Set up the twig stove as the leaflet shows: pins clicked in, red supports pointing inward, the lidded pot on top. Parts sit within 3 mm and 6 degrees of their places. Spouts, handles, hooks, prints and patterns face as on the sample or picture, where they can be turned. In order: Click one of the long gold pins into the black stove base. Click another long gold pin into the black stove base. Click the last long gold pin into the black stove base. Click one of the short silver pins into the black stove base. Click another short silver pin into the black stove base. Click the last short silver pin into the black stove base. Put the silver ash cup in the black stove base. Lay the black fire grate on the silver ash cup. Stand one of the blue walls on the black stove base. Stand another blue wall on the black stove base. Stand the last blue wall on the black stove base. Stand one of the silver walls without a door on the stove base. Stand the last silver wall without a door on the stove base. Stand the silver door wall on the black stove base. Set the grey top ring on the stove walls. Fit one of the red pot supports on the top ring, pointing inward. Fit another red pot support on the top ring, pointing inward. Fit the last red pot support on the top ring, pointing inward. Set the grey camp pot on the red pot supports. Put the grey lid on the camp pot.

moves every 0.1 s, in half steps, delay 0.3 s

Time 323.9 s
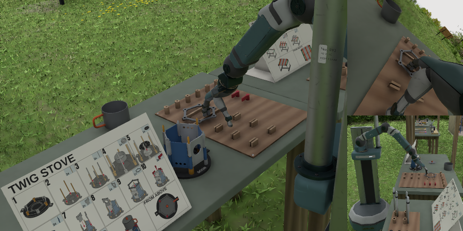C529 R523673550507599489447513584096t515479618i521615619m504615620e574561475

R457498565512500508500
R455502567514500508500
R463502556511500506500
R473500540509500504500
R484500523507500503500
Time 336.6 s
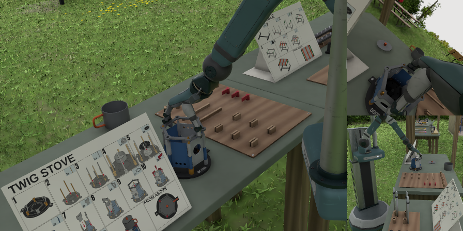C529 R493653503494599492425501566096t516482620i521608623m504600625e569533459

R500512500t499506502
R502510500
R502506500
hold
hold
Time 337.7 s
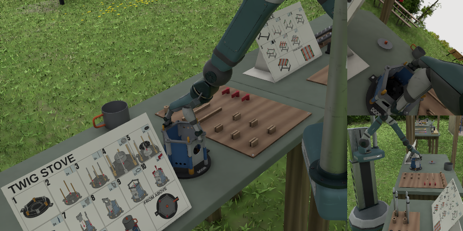C529 R493656503494599492425501566096t515481620i521608622m504602625e567535460

Rt499498499i500504498m500512494
Rt500502500
Rt501503501
hold
hold
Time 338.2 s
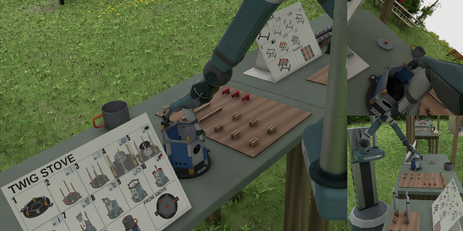C529 R494656503494599492425501566096t516476617i521615618m504615620e567535460

R500496500t499500500
R500488500t498500500
R500478500
R500470500
R502466500
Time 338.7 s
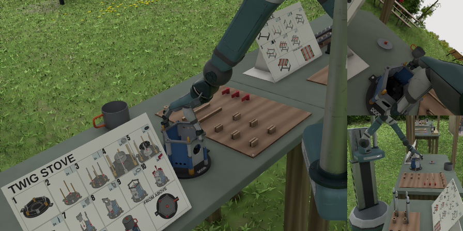C529 R493656503494599492425501566096t516478617i521615619m504616620e567535460

R500466500
R500476500
R500484500
hold
hold
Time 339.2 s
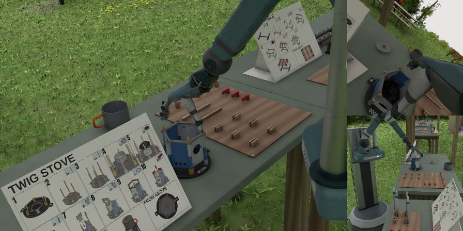C529 R493647503493599492425501566096t515479618i521615619m504616620e571531458

hold
R507500503500502500500t500505503i500495503m500494503
R518500509500504500500t500511506i500489506m500488506
R540502521502506500500i500489506m500488505
R563504533502510500500t500509504i500488504m500489503
R580506546504514499500t500511502i500489502m500490501
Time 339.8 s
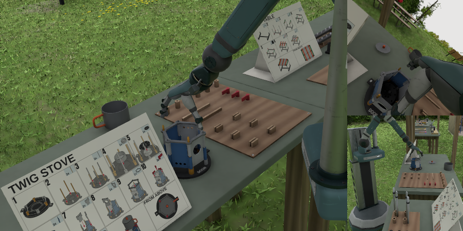C529 R494646503493599492425501567096t515479618i521614619m504615620e572530457

R589508555504516499500t500510501i500489500m500487500
R589506563504518499500i500488500m500488500
R586506570504518499500t500510500i500489500m500488500
R581508579506518499500t500512500i500487500m500488500
R575508586506518497500t500512500i500488500m500488500
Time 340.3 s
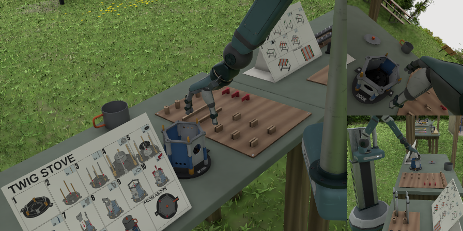C529 R513648514493600495434499575082t515497624i521594625m504594625e581527461

R568508591504518497500t500511500i500488500m500488500
R560508595504518497500t500510500i500489500m500488500
R555506598504516497500t500510500i500495500m500495500
R551506602504514497500t500510500i500496500m500495500
R547506603504514499500t500501500i500497500m500499500
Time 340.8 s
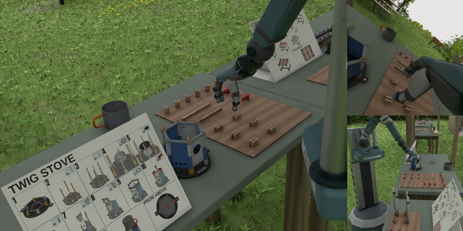C529 R531650534493600500447497585052t515511624i521577625m504578625e585529468

R543504604504514499500t501504499i500493499m500496499
R541504602504512497500t500501500i500499500m500499500
R541506602504510497500t501506499i500498499m500498499
R539510603504510499500t500502500i500503500m500500501
R537518601504510499500t500503500i500499500m500499500
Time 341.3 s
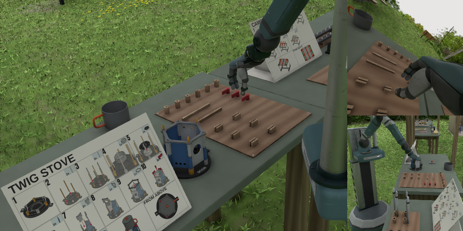C529 R544651561495600503459495591034t515521624i521568625m504570625e588536481

R535536591504508499500t500499501i500502501m500501501
R530552576504506499500t500500501
R519556549
R509554525502502500500
R504536509
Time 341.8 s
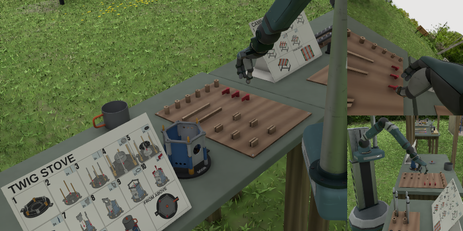C529 R553656588497600505468494594028t515525624i521568625m504569625e590550495

R502518502
R500506500
hold
hold
hold
